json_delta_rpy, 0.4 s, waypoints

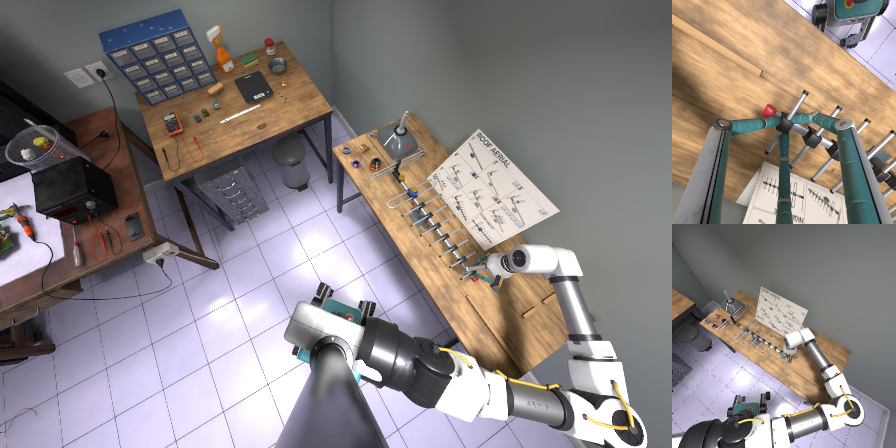R 415 -423 91, 4 4 -100, 62 79 6, 19, tips 0 -12 198, 15 9 199, -14 9 199. Base. Camera 66 11 1036, 34 14 -93, 36 -93 -1

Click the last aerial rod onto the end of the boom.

{"arm": {"position": {"x": -0.9, "y": -0.1, "z": -8.9}, "rotation": {"roll": 0.0, "pitch": 0.2, "yaw": 0.0}, "grip": 0.10, "thumb": {"thumb_x": 0.0, "thumb_y": 21.2, "thumb_z": -9.1}, "index": {"index_x": -30.2, "index_y": -17.9, "index_z": -14.2}, "middle": {"middle_x": 30.9, "middle_y": -18.9, "middle_z": -15.1}}, "base": {"forward": 0.1, "left": 0.0, "turn_left": 0.0}}
